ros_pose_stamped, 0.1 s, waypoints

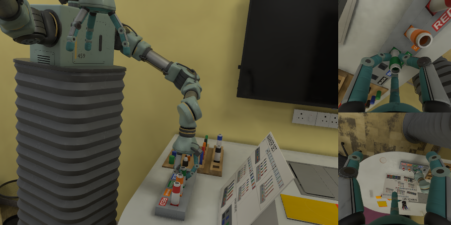R 377 -243 516, 0 0 -100, 0 100 0, 142, tips 0 -82 147, 71 41 147, -71 41 147. L 499 99 82, 1 -2 -100, -5 -100 2, 19, tips 0 18 146, 15 -8 146, -16 -9 146. Base. Camera 957 -818 534, -50 84 -21, 85 52 9
right_pose: {position: {x: 0.3771, y: -0.2432, z: 0.5164}, orientation: {x: 0.000, y: -1.000, z: 0.000, w: 0.001}}
right_gripper: {position: 0.1421}
right_thumb: {thumb_x: 0.0000, thumb_y: -0.0818, thumb_z: 0.1467}
right_index: {index_x: 0.0707, index_y: 0.0408, index_z: 0.1467}
right_middle: {middle_x: -0.0707, middle_y: 0.0408, middle_z: 0.1467}
left_pose: {position: {x: 0.4990, y: 0.0989, z: 0.0817}, orientation: {x: 1.000, y: -0.026, z: 0.007, w: 0.010}}
left_gripper: {position: 0.0195}
left_thumb: {thumb_x: 0.0000, thumb_y: 0.0180, thumb_z: 0.1463}
left_index: {index_x: 0.0147, index_y: -0.0078, index_z: 0.1464}
left_middle: {middle_x: -0.0162, middle_y: -0.0089, middle_z: 0.1458}
base: {forward: 0.0000, left: 0.0000, turn_left: 0.000}

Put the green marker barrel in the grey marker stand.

right_pose: {position: {x: 0.3774, y: -0.2436, z: 0.5163}, orientation: {x: 0.000, y: -1.000, z: 0.000, w: 0.001}}
left_pose: {position: {x: 0.4991, y: 0.0994, z: 0.0827}, orientation: {x: 1.000, y: -0.025, z: 0.004, w: 0.008}}
left_gripper: {position: 0.0449}
left_thumb: {thumb_x: 0.0000, thumb_y: 0.0306, thumb_z: 0.1466}
left_index: {index_x: 0.0267, index_y: -0.0151, index_z: 0.1466}
left_middle: {middle_x: -0.0262, middle_y: -0.0154, middle_z: 0.1460}
base: {forward: 0.0004, left: -0.0003, turn_left: -0.001}
